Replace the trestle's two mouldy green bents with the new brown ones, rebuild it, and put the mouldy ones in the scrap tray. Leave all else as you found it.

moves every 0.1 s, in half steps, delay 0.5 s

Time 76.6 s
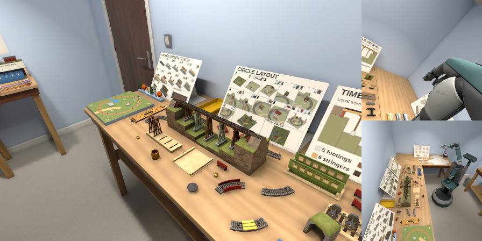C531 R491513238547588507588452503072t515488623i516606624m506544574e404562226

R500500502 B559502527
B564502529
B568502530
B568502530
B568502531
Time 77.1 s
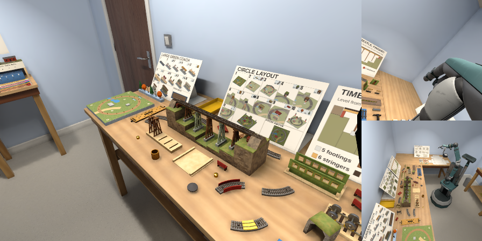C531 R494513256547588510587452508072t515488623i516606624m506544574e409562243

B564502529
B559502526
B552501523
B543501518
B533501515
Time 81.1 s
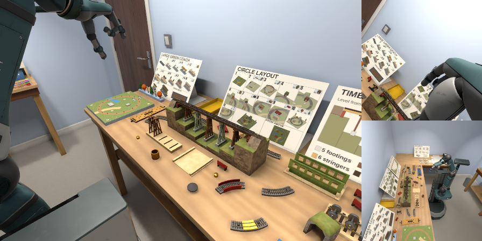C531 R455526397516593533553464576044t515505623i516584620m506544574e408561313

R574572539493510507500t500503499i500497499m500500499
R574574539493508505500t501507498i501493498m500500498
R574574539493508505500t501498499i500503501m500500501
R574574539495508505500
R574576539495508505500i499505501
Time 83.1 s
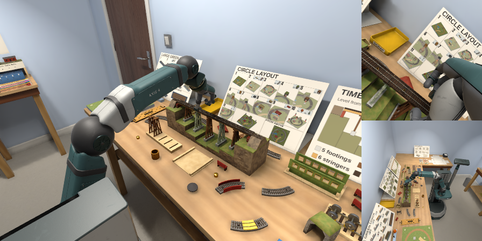C531 R520598435496600505577500564028t516517607i516576608m506544574e441568350

hold
Re500490500
Re498484498
R500500500e498480498
Re495464495
Re495462495
Re496470497
Re498470496
Re498468496
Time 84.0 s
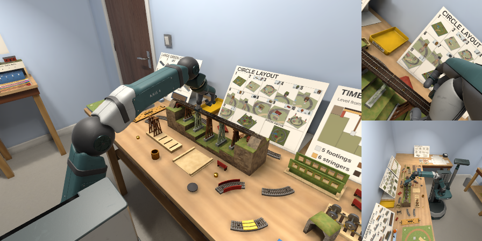C531 R520598435496600505577500564028t516517607i516576608m506544574e440567350

R500500500e498482498
Re496454497
Re496456497
Re498468498
Re498468498
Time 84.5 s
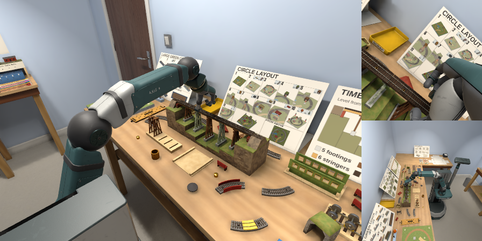C531 R520598435496600505577500564028t516517607i516576608m506544574e440563349

Re498468498
Re498468498
Re498468498
Re498466498
Re498466498
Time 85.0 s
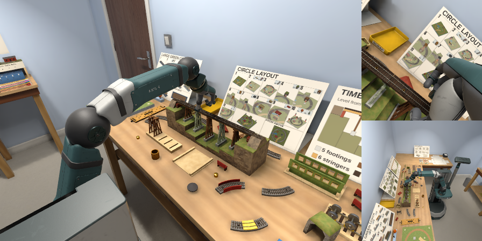C531 R520599435496600505577500564028t516517607i516576608m506544574e440561349

Re498466498
Re498466498
Re498466498
Re498466498
Re498466498
Re498466498
Re498466498
Re498468498
Re498468498
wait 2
R510512501t500503500i500499500
R518524502500502500500t500505499i501495499m500500499
R525534503t500503500i500497500m500500501
R522536501498500498500t501505499i501494499m500500499
R514532500t501500500i500500501m500500501
R504524499t500503499i501495499m500500499
R500512500t500498501i500502501m500500501
hold
R500500500
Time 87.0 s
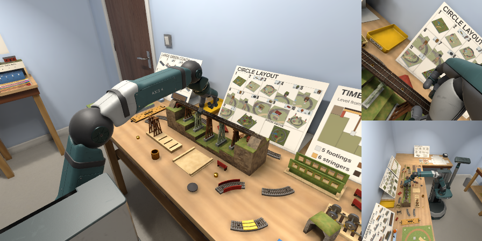C531 R523604435496600504577500564022t516521606i517573607m506544574e442562351

Rt500499500
hold
hold
R498502500t500505500i500495500
hold
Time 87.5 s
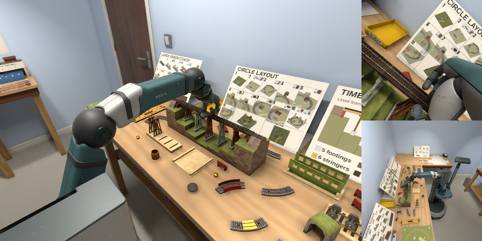C531 R525608435497600504577500564021t517522607i517572608m506544574e442563351

R498502500i500495500
Rt500502500i501495500
Ri501495500
Rt501502500i501495500
Rt500499499i500499499
Rt500502498i500498498m500500498
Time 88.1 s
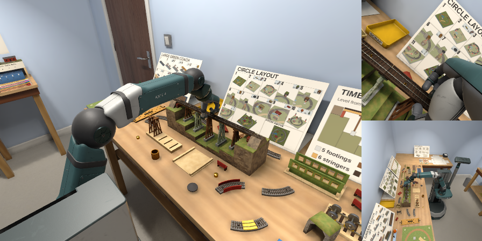C531 R524608435497600504577500564015t517526607i517568608m506544575e442562351

Rt500504498i501496497m500500497
Rm500500497
Rt500505499i501494498m500500497
Rm500500497
Rm500500497
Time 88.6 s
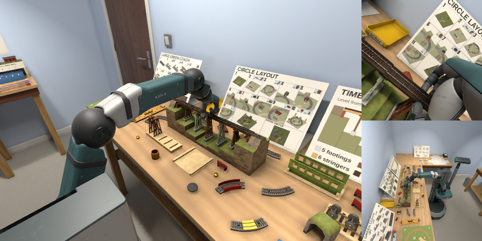C531 R524609435497600504577500564013t517526606i518564608m506544574e442562351

R500496500m500500497
R500494500
R500492500i501493498m500500497
R500488500
R500480500m500500497
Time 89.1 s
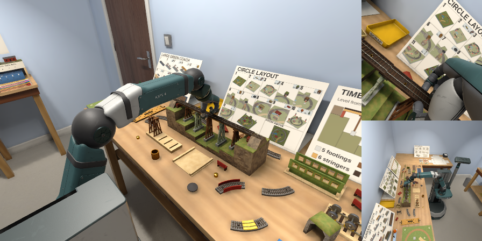C531 R524609435497600504577500564011t517528606i518564608m506544569e442562351

R498474498
R490478483500502500500
R479490464i501493497m500501499
R469516448500504500500
R466540440500506500500
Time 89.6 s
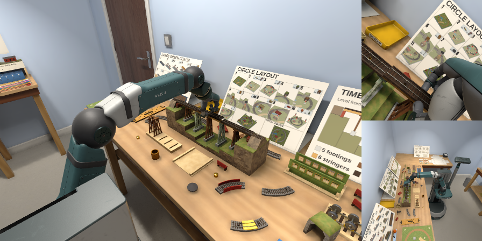C531 R524606435497600504577500564011t517528606i518564608m506544565e442562351

R466560438500506500500
R468568440500504500500
R471576445498504500500
R473580451498504502500
R478582458500504502500
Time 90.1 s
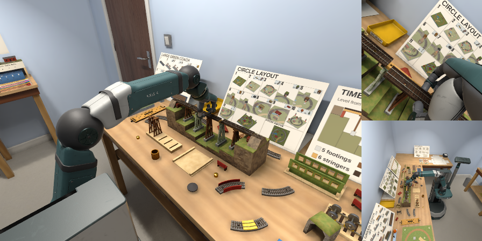C531 R519607425497600505579500562011t517528607i518564608m506545563e434558342

R483578466500504500500
R488564473
R492550483
R497536492
R500526498
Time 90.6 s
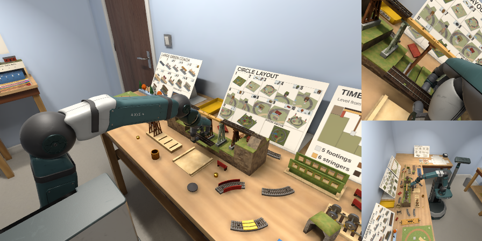C531 R511627412497600505581500559011t517528607i518564608m506545563e426555334

R500516500
R500510500
hold
hold
hold
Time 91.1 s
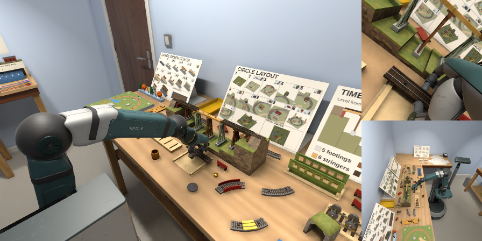C531 R510639408497600504582500558011t517528607i518564608m506545563e426555334

Rt500503499i501495498
R500500500t500501499i500498499
Rt500499500i500501500
R500496498t500496500i500503500
R500484498t499494500i499505500
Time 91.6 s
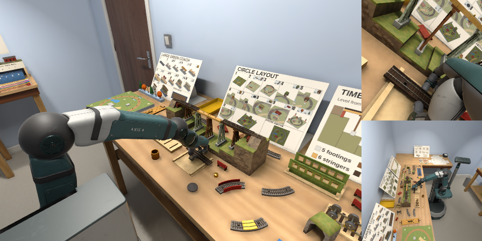C531 R509641408497600504582500558011t517528607i518564608m506545563e426555334

R502470500500502500500t499492501i499508499m500499505
R506458497t499496500i499506499m500498507
R513446494500502500500i500503499m500499507
R527426492498504500500t500501499m500500506
R541412491498504500500i500499500
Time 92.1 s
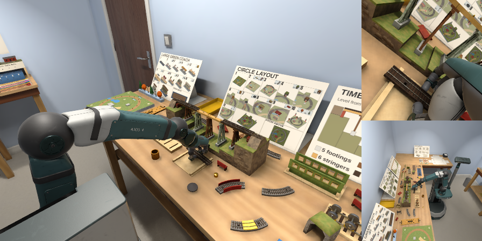C531 R509639408497600504582500558017t517525607i517568608m506545563e426555334

R556410493498504498500m500500503
R566414494496502497500
R576424496494500497500
R584434497493498495500
R591454502491492493500
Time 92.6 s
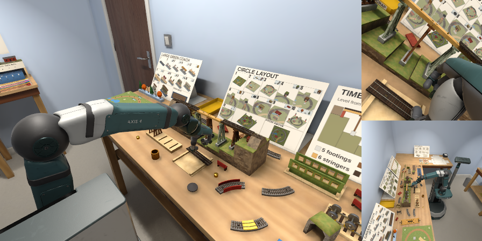C531 R515623407497600504583500555022t516521606i517573607m506543573e425555333

R592476506489488491500
R576502508489486491500
R553518507491486491500
R527522505
R510520501
